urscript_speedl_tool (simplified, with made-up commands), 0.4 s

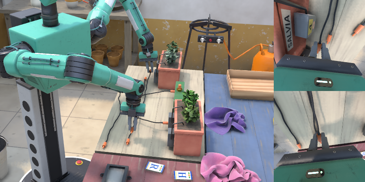R -13 1002 1407, -3 99 -13, 99 1 -15, 13. L 91 1004 2022, 14 99 -1, -98 14 14, 13. Base. Camera 1066, 0 50 87, 100 -1 0

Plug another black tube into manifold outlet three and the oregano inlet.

right: speedl(in_tool([-0.025, -0.086, -0.198, 0.00, 0.00, 0.00]), a=5)
right: rq_move(255)
left: speedl(in_tool([0.000, -0.017, -0.215, 0.00, 0.00, 0.00]), a=5)
left: rq_move(255)
set_base([0.000, 0.000, 0.000])
